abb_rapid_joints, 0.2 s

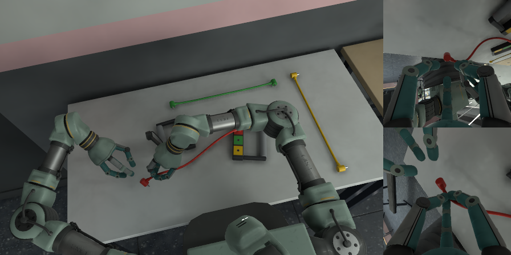R joints 92 2 -84 95 -101 73 -30, 395 208 109, -14 55 -82, 15 -81 -57, 0, tips 0 -5 146, 9 3 147, -8 3 148. L joints 96 59 -91 85 -90 127 -40, 418 294 132, -43 -52 -74, 85 -51 -14, 34, tips 0 25 146, 22 -12 146, -22 -12 146. Torso joints 299. Base. Camera 1 100 1044, 50 -4 -86, -20 -98 -7
T_ROB_R: MoveAbsJ [91.6,2.3,-84.1,94.8,-101.0,72.8,-30.3], vmax, fine, tool0;
T_ROB_R: g_MoveTo 0.0;
T_ROB_R: Set_thumb [0.0,-4.8,146.5];
T_ROB_R: Set_index [9.2,3.5,147.2];
T_ROB_R: Set_middle [-8.1,2.9,147.5];
T_ROB_L: MoveAbsJ [96.3,58.6,-91.1,85.5,-90.2,127.2,-39.9], vmax, fine, tool0;
T_ROB_L: g_MoveTo 34.0;
T_ROB_L: Set_thumb [0.0,24.9,146.2];
T_ROB_L: Set_index [21.8,-12.4,146.3];
T_ROB_L: Set_middle [-21.8,-12.4,146.3];
Set_torso [298.9];
Set_base [0.0,0.0,0.0];

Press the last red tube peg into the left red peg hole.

T_ROB_R: Set_thumb [0.0,3.7,141.8];
T_ROB_R: Set_index [-4.2,-2.4,140.0];
T_ROB_R: Set_middle [6.0,-3.6,139.3];
T_ROB_L: MoveAbsJ [91.3,57.4,-90.4,89.9,-88.5,122.4,-38.4], vmax, fine, tool0;
T_ROB_L: g_MoveTo 34.2;
T_ROB_L: Set_thumb [0.0,25.0,146.2];
T_ROB_L: Set_index [21.9,-12.4,146.2];
T_ROB_L: Set_middle [-21.9,-12.4,146.2];
Set_base [0.1,0.1,0.0];
